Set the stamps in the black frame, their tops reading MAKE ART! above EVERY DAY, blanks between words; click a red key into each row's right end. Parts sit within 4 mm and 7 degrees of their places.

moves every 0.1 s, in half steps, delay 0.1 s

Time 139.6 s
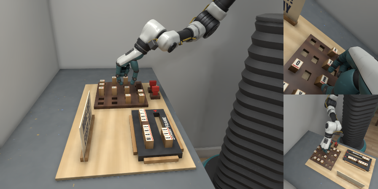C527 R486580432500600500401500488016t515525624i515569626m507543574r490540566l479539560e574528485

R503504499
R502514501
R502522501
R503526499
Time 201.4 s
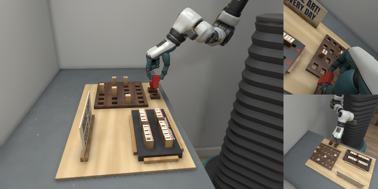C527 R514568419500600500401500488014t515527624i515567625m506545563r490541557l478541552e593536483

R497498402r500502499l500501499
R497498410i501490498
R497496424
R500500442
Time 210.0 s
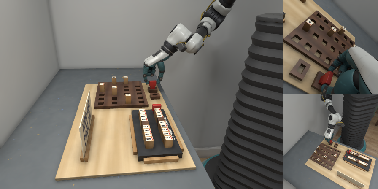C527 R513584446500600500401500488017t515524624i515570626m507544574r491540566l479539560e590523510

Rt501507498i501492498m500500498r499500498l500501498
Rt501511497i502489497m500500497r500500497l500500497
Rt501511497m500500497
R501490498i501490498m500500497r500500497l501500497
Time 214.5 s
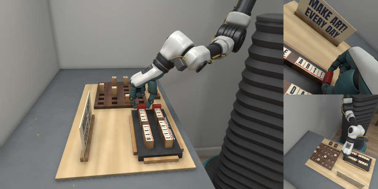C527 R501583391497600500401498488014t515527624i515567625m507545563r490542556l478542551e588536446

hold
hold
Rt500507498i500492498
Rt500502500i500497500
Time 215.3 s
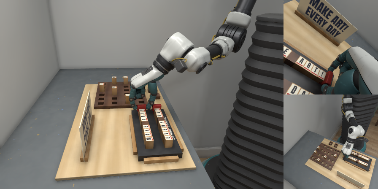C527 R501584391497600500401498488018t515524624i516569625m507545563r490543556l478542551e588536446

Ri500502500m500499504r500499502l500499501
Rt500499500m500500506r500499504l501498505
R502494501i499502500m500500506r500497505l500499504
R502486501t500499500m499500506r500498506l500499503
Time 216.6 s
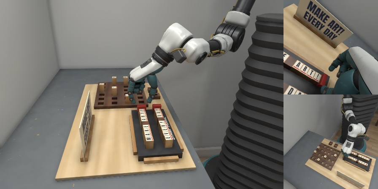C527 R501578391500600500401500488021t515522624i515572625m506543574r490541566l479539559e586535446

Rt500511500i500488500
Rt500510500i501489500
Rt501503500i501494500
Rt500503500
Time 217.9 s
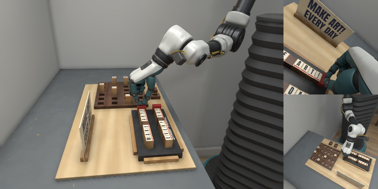C527 R501579391500600500401500488000t515538624i517555625m506544574r490540566l478539559e587535446

R502514504
R504520501t499499500
R504520501i499502501
hold
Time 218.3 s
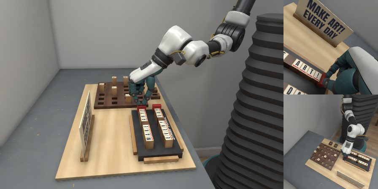C527 R500580391499600499401499488000t516538624i516555625m506544574r490540566l478539559e586535447

Rt499502500i500499500r500500499
Rt500507498i501495498m500500498r500500498l501501498
R505518503t500508498i501494498m500500497r500500497
R504508501t500506498i501496498m500500497r500500497l501501497
R501498498t498498501i499505502m500500502r500500502l500500502
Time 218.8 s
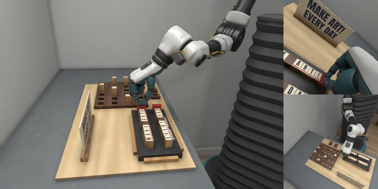C527 R501580392500600499401500488000t516539624i517552624m506544572r490540564l479539558e586535447

R499488497t498496501m500500502r500500502l500500502
R501482498m500500502
R511480502m500500501r500500501l500500501
R521486504t500501500
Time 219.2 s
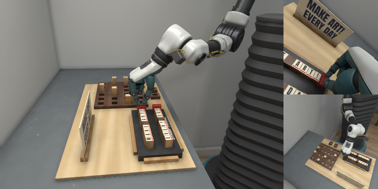C527 R500578391500600500401500488000t515537624i516556626m506544573r490540566l479540559e586535446

R538492504t500501500
R551498503
R551502503
R541502503
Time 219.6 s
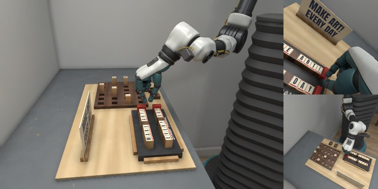C527 R507577392500600500401500488000t515537624i516557626m506544574r490540566l478539560e592537448

R528500502
R516500501
R507500500
hold
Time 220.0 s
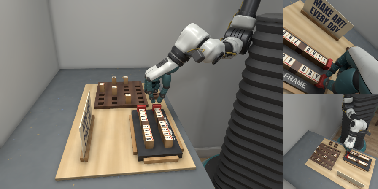C527 R513578393500600500401500488000t515537624i516557626m506544574r490540566l478539560e597539449

hold
hold
R504500498
R505502496
R504504501
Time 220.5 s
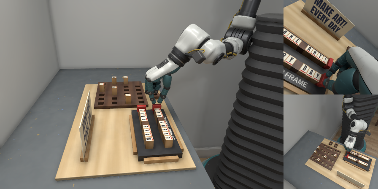C527 R514578392500600500401500488000t515537624i516557626m506544574r490540566l478539560e597539449

R501504506
R500504507
R501506506
R502514504
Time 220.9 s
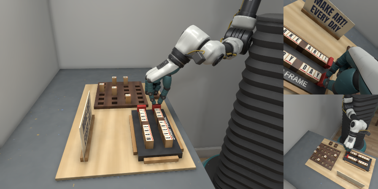C527 R514579393500600500401500488000t515537625i516557626m506544574r490540566l478539560e597539450

R502522501
R503522499
Ri500501500
hold
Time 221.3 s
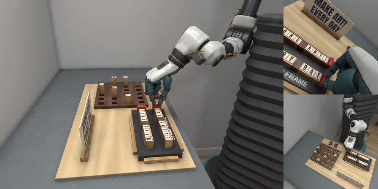C527 R514579393499600499401499488000t516536625i516556626m506544574r490540566l478539560e597539450

Rt498502500
R503520502t498502499
R503510502t498503499
R503498499t497503499i500501500
R503486499
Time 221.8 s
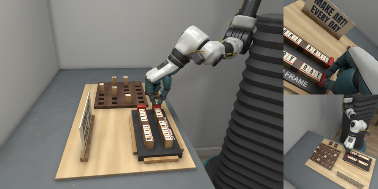C527 R513579393500600499401500488000t515538624i516556625m506544574r490540566l478539560e597539450

R504476498t500499500
hold
R506488499t502499500
hold
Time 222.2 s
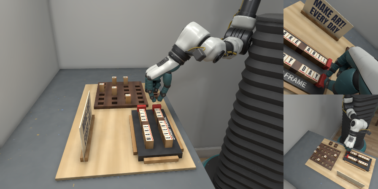C527 R514577393500600500401500488000t514538624i516557625m506544574r490540566l478539560e597539449

hold
R500498500
hold
R500498500
R499498497
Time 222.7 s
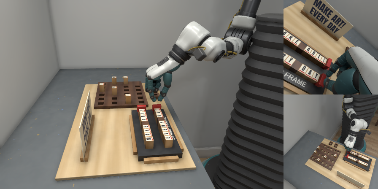C527 R514577393500600500401500488000t515538624i516557625m506544574r490540566l478539560e597539449

hold
hold
hold
R502478511t500486501i499513500
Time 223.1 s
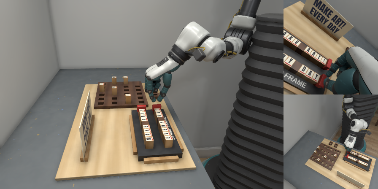C527 R513577393500600500401500488000t515538624i516557625m506544574r490540566l478539560e597539449

R502460526t500475501i499523500
R502452544t500478500i499521500
R502456562
R501456578
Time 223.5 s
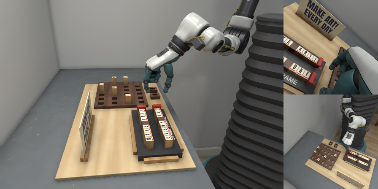C527 R513570399500600500401500488030t515516625i515578626m506544574r490540566l478539560e596539454

R502460588
R501464592
R503468590
R501472578
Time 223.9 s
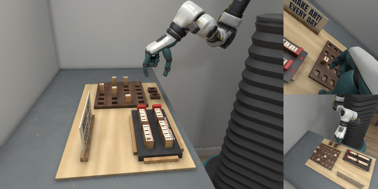C527 R513562418500600500401500488033t515513624i515580625m506544574r490540566l478539560e591538474

R502478562
R503484543
R502490526
R501494510
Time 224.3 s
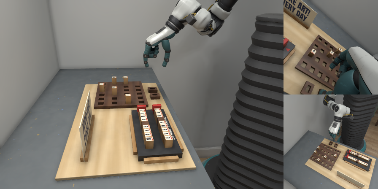C527 R514558430500600500401500488033t515513624i515580625m506544574r490540566l478539560e584528497

hold
hold
hold
hold
hold
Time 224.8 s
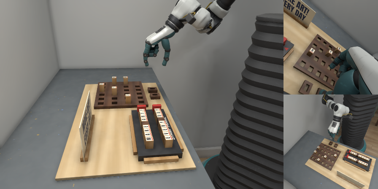C527 R514558431500600500401500488033t515513624i515580625m506544574r490540566l478539560e582526500

R502498497
hold
hold
hold
hold
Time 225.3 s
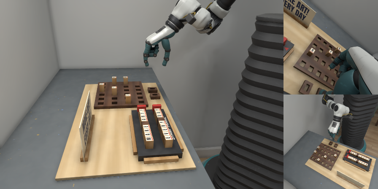C527 R514558431500600500401500488033t515513624i515580625m506544574r490540566l478539560e582526500

hold
hold
hold
hold
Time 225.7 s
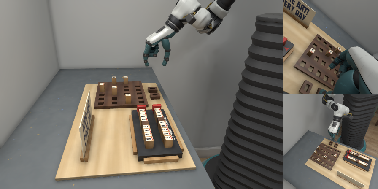C527 R514558431500600500401500488033t515513624i515580625m506544574r490540566l478539560e582526500

hold
hold
hold
hold
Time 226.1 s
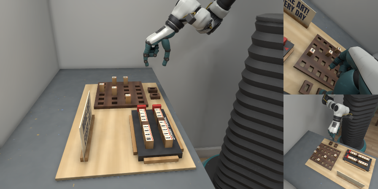C527 R514558431500600500401500488033t515513624i515580625m506544574r490540566l478539560e582526500

done
